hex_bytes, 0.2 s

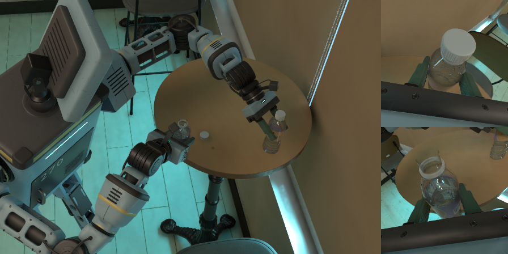R 52 1159 934, 49 44 75, 84 0 -54, 49. L 347 1182 988, 60 57 -56, -69 1 -73, 49. Camera 2379, 5 77 64, 100 -6 0

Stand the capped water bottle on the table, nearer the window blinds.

800800800800800800925800800800800800800916
